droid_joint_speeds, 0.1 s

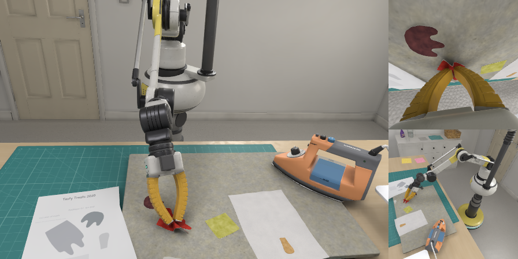R joints -40 72 125 15 53 -25, 682 613 925, 33 55 -77, -86 51 0, 3. Torso joints 214. Camera 1079 945 1473, -71 -52 -48, -62 78 6

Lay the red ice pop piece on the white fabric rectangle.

[0.00, 0.00, 0.00, 0.00, 0.00, 0.00, 0.95, 0.000]
